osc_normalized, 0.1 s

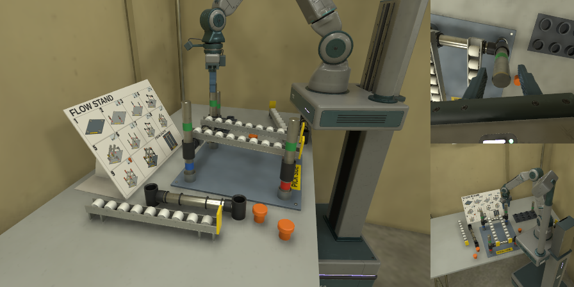R 514 82 1006, 0 0 -100, -2 -100 0, 50. Base. Camera 487 1030 1227, 2 -90 -43, -100 -2 0

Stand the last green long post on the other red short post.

[0.000, -0.044, 0.081, 0.000, 0.000, -0.014, 0.08, 0.000, 0.000, 0.000]
